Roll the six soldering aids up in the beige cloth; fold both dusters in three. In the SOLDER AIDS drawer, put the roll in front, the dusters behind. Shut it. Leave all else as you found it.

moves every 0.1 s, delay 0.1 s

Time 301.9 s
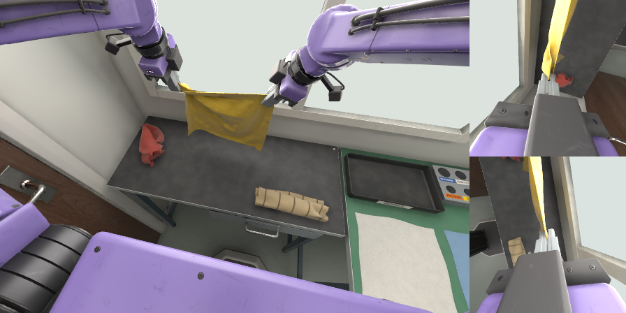C557 R521591346463587532521474594005e573511258 L459591359506597525480526406002e399529285 E512558

hold
hold
hold
hold
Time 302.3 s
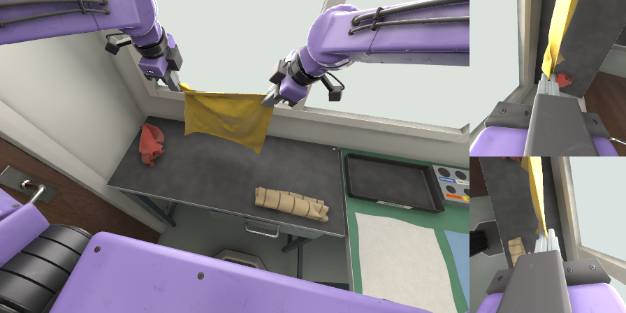C557 R521591346463587532521474594005e573511258 L459591359506597525480526406002e399529285 E512558

hold
hold
hold
hold
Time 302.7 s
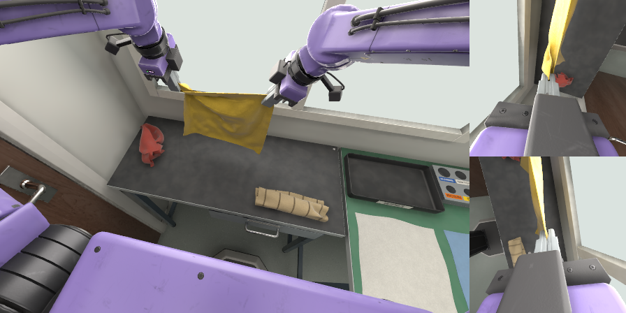C557 R521591346463587532521474594005e573511258 L459591359506597525480526406002e399529285 E512558

hold
hold
hold
hold
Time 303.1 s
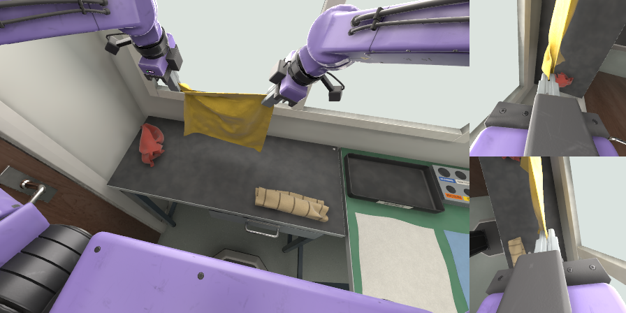C557 R521591346463587532521474594005e573511258 L459591359506597525480526406002e399529285 E512558

hold
hold
hold
hold
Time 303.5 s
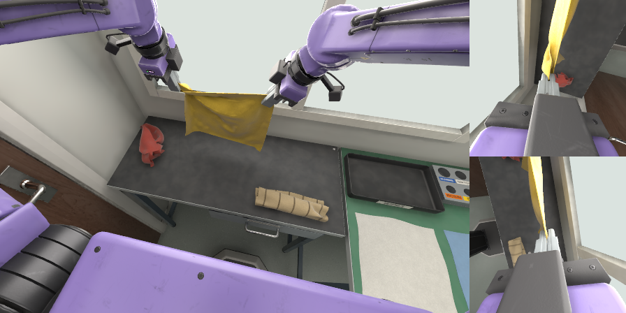C557 R521591346463587532521474594005e573511258 L459591359506597525480526406002e399529285 E512558

R497501490497500500500 L497502491495500501500e498503501
R494502481495500501500 L494505482490500502500
R491503473492500501500 L491507473485500503500
R489503470492500502500 L490507470483500504500
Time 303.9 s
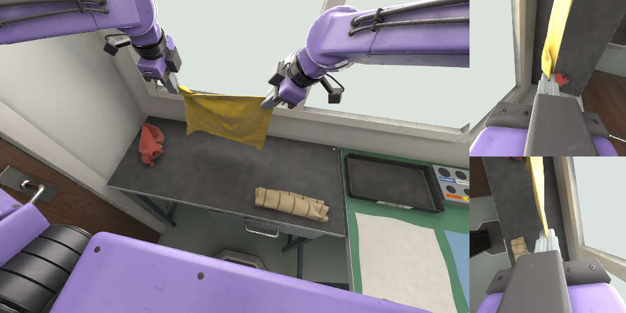C557 R519592342463588529521478595005e573510257 L458593355504598518479518404002e398529285 E512558

R489503469491500502500 L489507469483500504500
R490504469491499502500 L489507470482500505500
R491504470491499501500 L490507470482500504500
R490503470491499502500 L490507470482500505500
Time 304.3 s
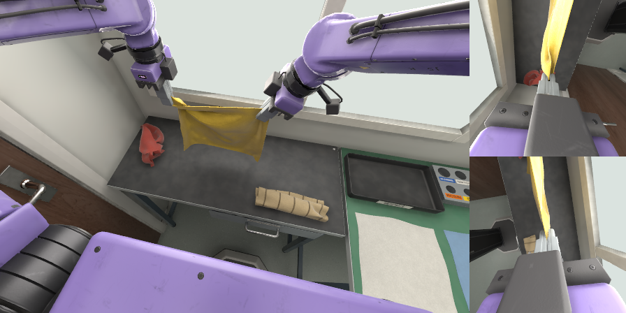C557 R516593333461590520521487597005e574509254 L455595346500600499479499402002e399528285 E512558

R490505470491500501500 L490508470482500504500
R490506470491500501500 L490509469482500504500
R490508470491500501500 L490511469482500504500e503501504
R491509470491500501500 L491513469482500504500e504501505
